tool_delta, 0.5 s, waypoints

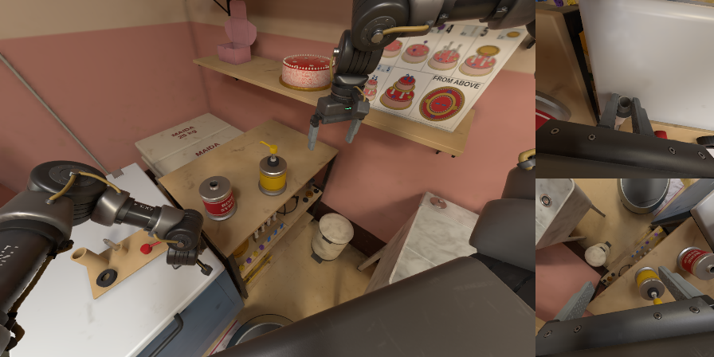R 178 293 423, 0 100 0, -96 0 -29, 110. L -287 680 261, -28 90 33, -76 0 -65, 22. Camera 707, 0 73 69, 100 0 0

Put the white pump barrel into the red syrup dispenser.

R500500500 L452499384497550468493
